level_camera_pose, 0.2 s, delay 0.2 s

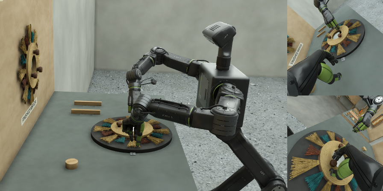R 11 675 1691, 0 100 0, 16 0 -99, 34, tips 14 22 124, 24 71 125, 7 72 125, -10 40 66, -21 39 59. L 5 638 1350, -1 100 0, 32 0 -95, 35, tips 16 -22 124, 23 -72 126, 7 -72 125, -10 -41 66, -21 -39 60. Base. Camera 1580, 2 31 95, 100 -6 0
R503669673500600500516500401034t500500500i500500500m500500500r500500500l500500500 L501659587499600500532500405035t500500500i500500500m500500500r500500500l500500500 B500500500

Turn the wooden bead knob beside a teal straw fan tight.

R502669672500600500586500448035l501500499 L501660587500600500532501405035i501500500
